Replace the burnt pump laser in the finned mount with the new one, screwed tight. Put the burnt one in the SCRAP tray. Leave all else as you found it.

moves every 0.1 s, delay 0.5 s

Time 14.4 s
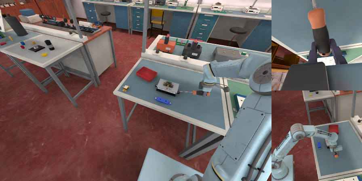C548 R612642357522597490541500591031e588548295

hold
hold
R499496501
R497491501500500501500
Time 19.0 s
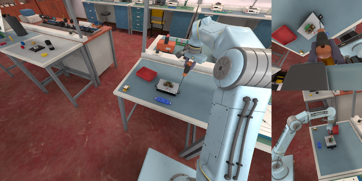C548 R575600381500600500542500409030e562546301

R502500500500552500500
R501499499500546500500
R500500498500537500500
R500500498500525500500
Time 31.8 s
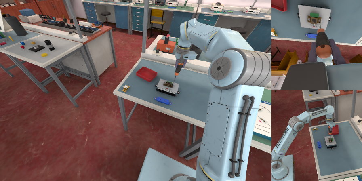C549 R563603384499600497595500470030e563548303

R507501502499554500500
R507500500500554500500
R507500498500553500500
R506500496500552500500
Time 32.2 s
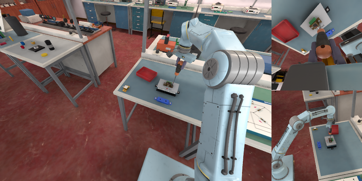C548 R565603386498600498542499409030e560549305

R505500496499552500500
R504499495499552501500
R504500494500552500500
R502500495500540500500
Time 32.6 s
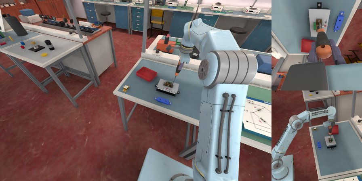C548 R568603386497600500462499407030e557549305

R501500498500519500500
R501500500500505500500
hold
hold
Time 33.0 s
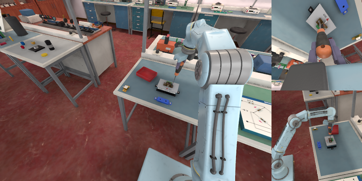C548 R570603384498600502408499462030e552547303

R500504500e503500499
R500508500500496500500e504500500
R499506502500478500500
R497504505500459500500
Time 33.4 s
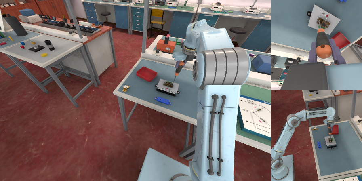C548 R570603383499600502402499478030e551547303

R496504506500450500500
R495504505500447500500
R494504504500447500500
R494504503499447500500
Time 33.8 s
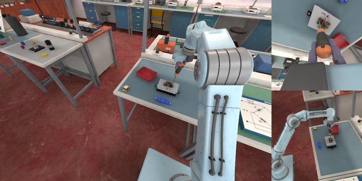C548 R570605384499600503406500465030e552547303

R493504501499446500500
R493503500499446500500
R493503498499445500500
R493503497499444501500
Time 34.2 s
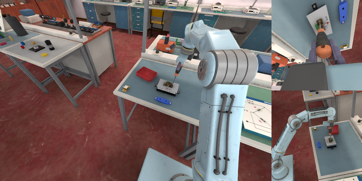C548 R568604386498600501467500405030e557548304

R494503495499445500500
R495503494499445500500
R496503493499445500500
R498503492499444500500
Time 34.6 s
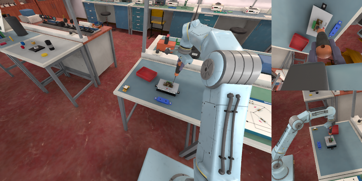C549 R565604386498600499537500407030e560549305

R499503492499444500500
R501503491499444500500
R502503492499444499500
R503503492499444499500
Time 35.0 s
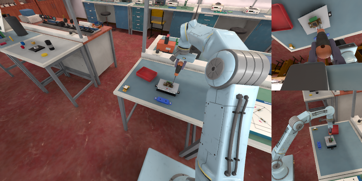C548 R563604384499600498593500464030e563548303

R505503494499447500500e515499495
R506503495499448500500
R507503496499447500500
R507503497499447499500
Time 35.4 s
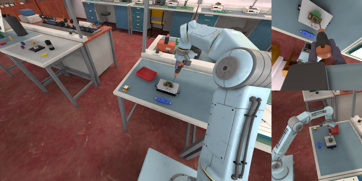C548 R563604381501600499589499546030e567546300

R508503498499449500500
R507501499499455500500
R504497500499474500500
R501494499499498500500
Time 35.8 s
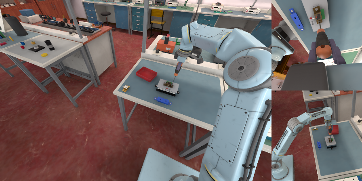C548 R565605379502600500529499596030e572545298

R497496499499524500500
R494499500500542500500
R493500501499550500500
R494499502499552500500
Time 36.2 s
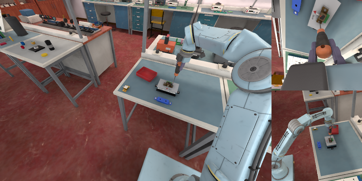C549 R567604379502600501470500595030e576546297

R494500504499552500500
R494500504500551500500
R496500505500553499500
R497500506499554500500e493505507
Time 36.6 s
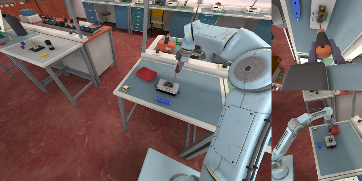C548 R565603379502600499532500595030e572545298

R498500507499554500500
R500500507499554500500
R500500508499555500500
R503501507499555500500
